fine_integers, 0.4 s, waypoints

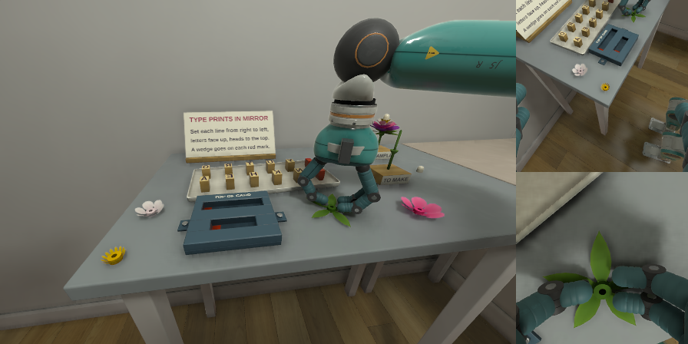R 420 -236 6, 0 1 -100, -62 -78 0, 15, tips 0 -16 130, 12 16 131, -12 16 131. L 362 234 241, 28 -69 -67, -95 -32 -7, 126, tips 0 75 145, 12 -74 147, -12 -74 147. Base. Head -17 26. Camera 194 -27 209, 86 -26 -44, -29 -96 0
41986,-23642,553,-29597,10385,85,1503,0,-1635,12967,1152,1579,13061,-1151,1579,13061,36170,23421,24101,20415,-15163,9577,12610,0,7515,14544,1152,-7409,14653,-1151,-7409,14653,0,0,0,-2979,4530

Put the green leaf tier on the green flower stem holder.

41944,-23654,361,-29576,10438,86,1059,0,-1230,12962,1151,1174,13056,-1152,1179,13061,36180,23427,24093,20415,-15164,9576,12610,0,7516,14543,1151,-7410,14652,-1152,-7410,14652,-2,1,0,-2976,4527
